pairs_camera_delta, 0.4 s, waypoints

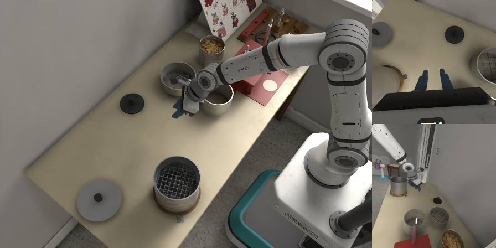R -34 -47 1148, -50 42 76, 8 -85 52, 30. Camera 1879, 4 -51 -86

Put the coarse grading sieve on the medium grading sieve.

position x=-18 y=-102 z=+113 rotation rx=-0.1 ry=+6.5 rz=+10.5 grip=+3
